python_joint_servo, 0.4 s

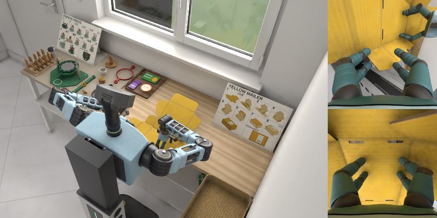R joints 67 25 -94 98 -113 80 76, 410 -46 17, 0 0 -100, -100 2 0, 70, tips 19 -43 131, 19 43 131, -19 43 131, -19 -43 131. L joints 49 76 -88 113 -52 39 -92, 345 161 48, -1 -79 -62, -1 -62 79, 49, tips 18 33 131, 19 -33 131, -19 -33 131, -19 33 131. Torso joints 680. Base. Camera -531 -607 1492, 59 36 -72, 55 -84 3
right.servo_j([1.166, 0.440, -1.641, 1.704, -1.975, 1.388, 1.331])
right.gripper.move(0.070)
right.move_thumb(0.019, -0.043, 0.131)
right.move_index(0.019, 0.043, 0.131)
right.move_middle(-0.019, 0.043, 0.131)
right.move_ring(-0.019, -0.043, 0.131)
left.servo_j([0.851, 1.318, -1.528, 1.967, -0.902, 0.686, -1.609])
left.gripper.move(0.049)
left.move_thumb(0.018, 0.033, 0.131)
left.move_index(0.019, -0.033, 0.131)
left.move_middle(-0.019, -0.033, 0.131)
left.move_ring(-0.019, 0.033, 0.131)
torso.move(0.680)
base.move(0.000, 0.000, 0.000)

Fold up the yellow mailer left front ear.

right.servo_j([1.158, 0.435, -1.648, 1.691, -1.983, 1.378, 1.330])
right.move_middle(-0.019, 0.044, 0.131)
left.servo_j([0.931, 1.245, -1.531, 1.937, -0.940, 0.710, -1.496])
left.gripper.move(0.050)
torso.move(0.679)
